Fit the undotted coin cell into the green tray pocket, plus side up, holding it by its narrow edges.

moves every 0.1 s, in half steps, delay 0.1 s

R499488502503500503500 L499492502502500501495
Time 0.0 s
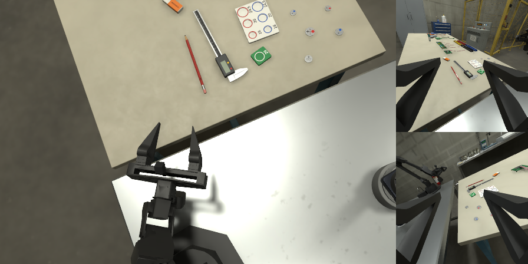C574 R583686385410508458463537585066 L468686298517513598598501483066

L510494514499504502500
L531498531494510508495
L559500554489520511500
L585504576482528517495
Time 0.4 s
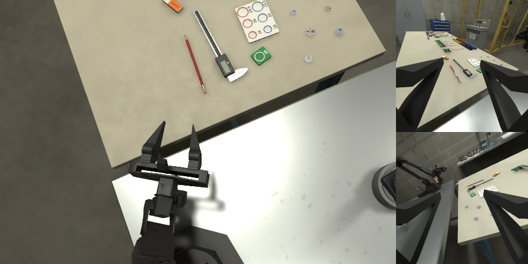C574 R583686385410508458463537585066 L470687299519516597598502480057

L599508587479532520500
L607514593475532522495
L607518595475532522500
L608522599475534522495
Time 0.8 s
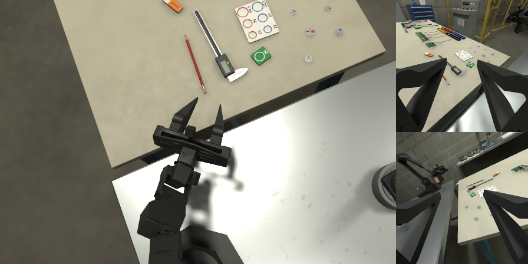C574 R583686385410508458463537585066 L487691313534534588592508461047

L609524600475534522500
L610524604475534523495
L611526602478536525500
L612530597478536525497
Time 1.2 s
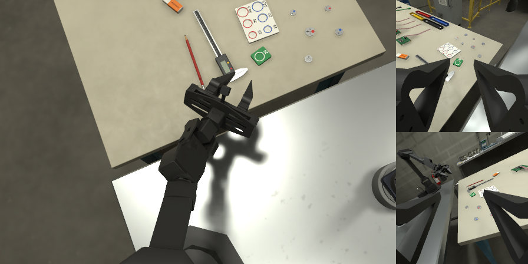C574 R583686385410508458463537585066 L501696326543550575584509446037

L610536596480538524500
L605544595482540524500
L602552590482540526500
L598560583480540526500
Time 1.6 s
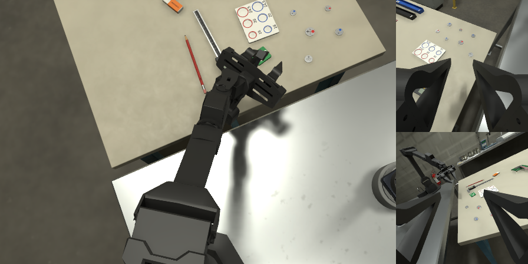C574 R583686385410508458463537585066 L517704340549565558572507431034

L593566574480540524500
L585572568482538524500
L567568554485532521500
L551560540488526516500
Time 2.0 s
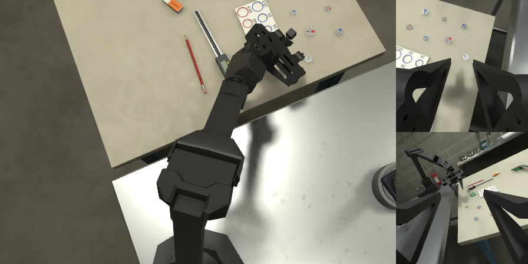C574 R583686385410508458463537585066 L532720352550579536554504416034

L536542525491520511500
L524526518494514508500
L516508514
hold
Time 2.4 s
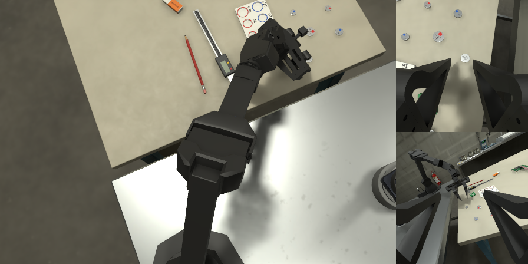C574 R583686385410508458463537585066 L535728354547584526546501411034

L511484509504502499500
L511480509
hold
L515484510506502498500
L525492510506502500500
L533502507509504502500
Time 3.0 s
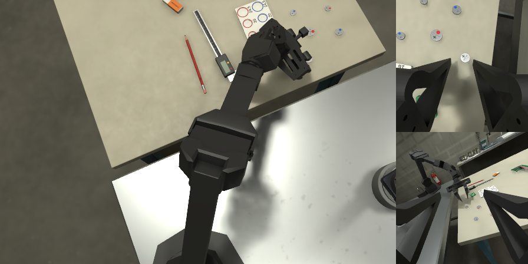C574 R583686385410508458463537585066 L536729354547585525546501411034

L539512506509506502500
L535516507509506502500
L528516511509506504500
L521508515509506504500
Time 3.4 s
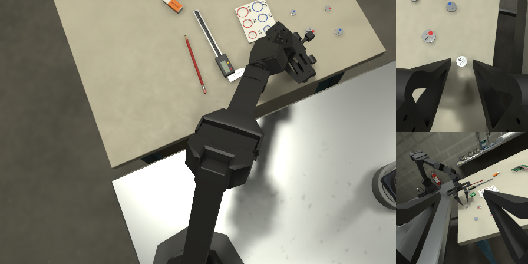C574 R583686385410508458463537585066 L540735353546585525544503410034

L517500516
hold
hold
hold
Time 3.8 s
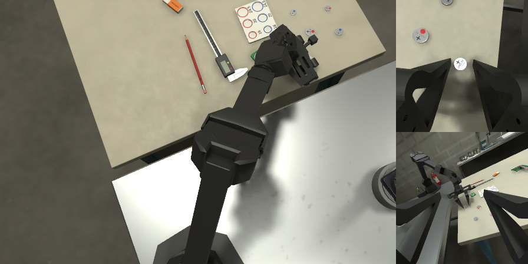C574 R583686385410508458463537585066 L541738354544586525542505410034

hold
hold
L511484511506502498483
hold
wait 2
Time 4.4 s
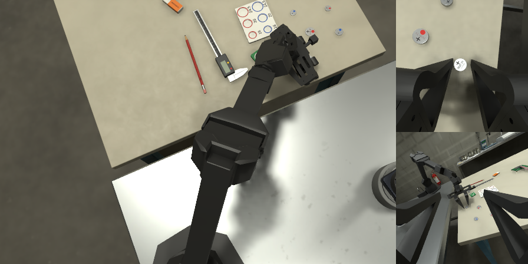C574 R583686385410508458463537585066 L541738354544586525542505409020

L505476509
L491452505506496498500
L469428502505490496496
L440414502507486496500
L416408511511482495500
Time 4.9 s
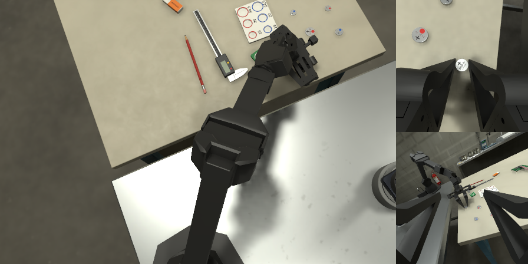C574 R583686385410508458463537585066 L540737353544586525543504410019

L395422517511480495500
L389442518509480495500
L393460519510482497500
L404476521508482498500
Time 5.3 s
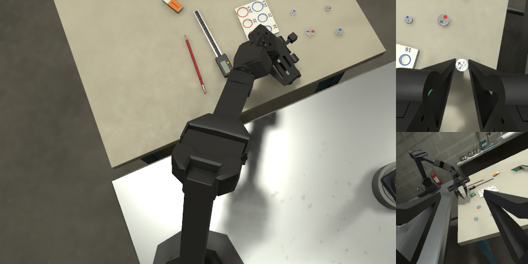C574 R583686385410508458463537585066 L526730352542586530551505414019

L420498520506486498500
L441510519504488499500
L463508525506492498500
L480506524506494498500
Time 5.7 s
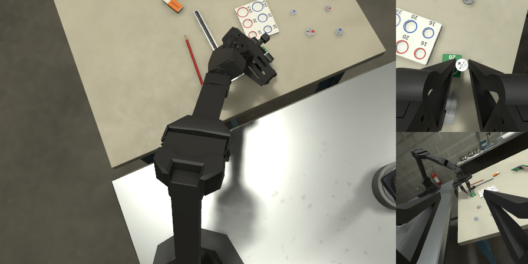C574 R583686385410508458463537585066 L512732355539585534558506419019

L492498523
hold
hold
L499480517506498498500
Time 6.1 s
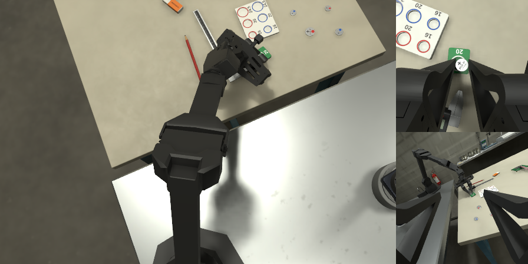C574 R583686385410508458463537585066 L510735355539585535559505420019

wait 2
L497480518
L495482518
L495484520
L496486522
L496486522
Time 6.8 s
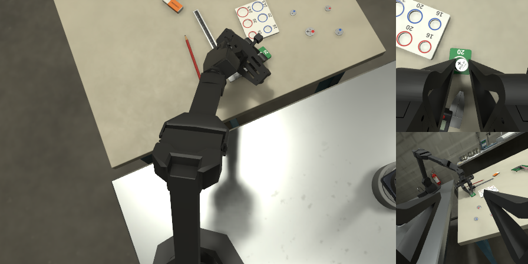C574 R583686385410508458463537585066 L510735356539585535559505420019

L498486521
hold
hold
hold
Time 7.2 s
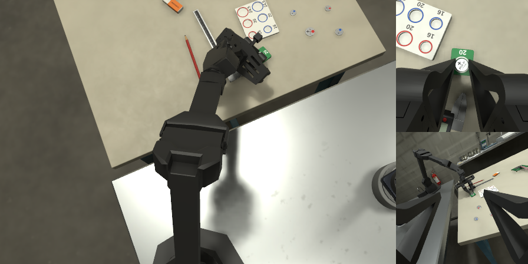C574 R583686385410508458463537585066 L510736357539585535560505420019

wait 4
L499480517506500498510
L499480517506500498505
hold
hold
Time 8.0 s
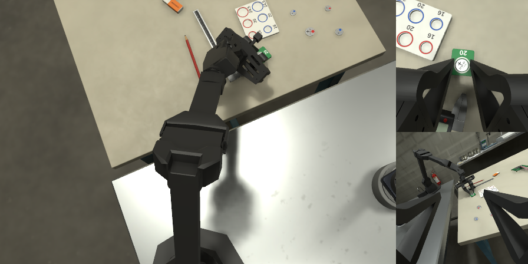C574 R583686385410508458463537585066 L510736357539585535559505420024

L495460512506498498500
L491424505
L483388499
L475358492
L470356488508496500511
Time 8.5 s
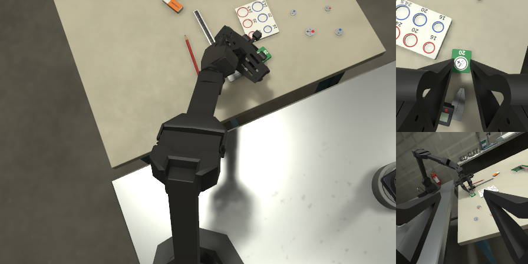C574 R583686385410508458463537585066 L509728355539585534559505420024

L468370482
L470392483508498500519
L475414486
L481434493
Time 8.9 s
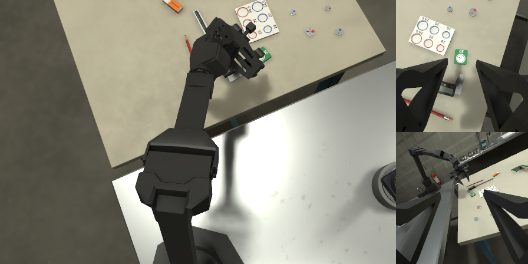C574 R583686385410508458463537585066 L505714352539585535560506420045

L487450499506498498500
hold
hold
hold
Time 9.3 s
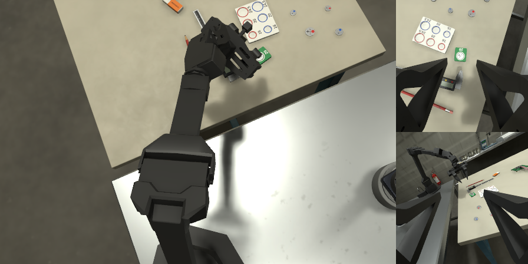C574 R583686385410508458463537585066 L503712351539586534560505420045

hold
hold
hold
hold
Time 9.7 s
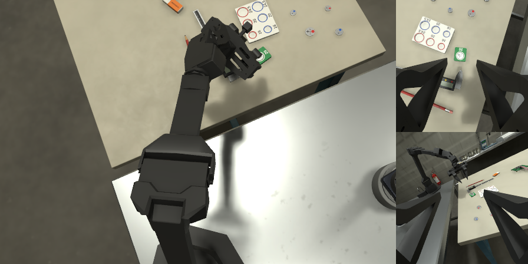C574 R583686385410508458463537585066 L503712351539586534560505420045

hold
hold
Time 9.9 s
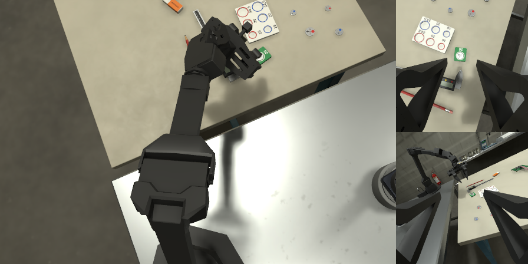C574 R583686385410508458463537585066 L503712351539586534560505420045

hold
hold
hold
hold
hold
hold
hold
hold
hold
hold
hold
hold
hold
hold
hold
hold
hold
hold
hold
hold
hold
hold
hold
hold
hold
hold
hold
hold
hold
hold
hold
hold
hold
hold
hold
hold
hold
hold
hold
hold
hold
hold
hold
hold
hold
hold
hold
hold
hold
hold
hold
hold
hold
hold
hold
hold
hold
hold
hold
hold
hold
hold
hold
L496466509
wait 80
done
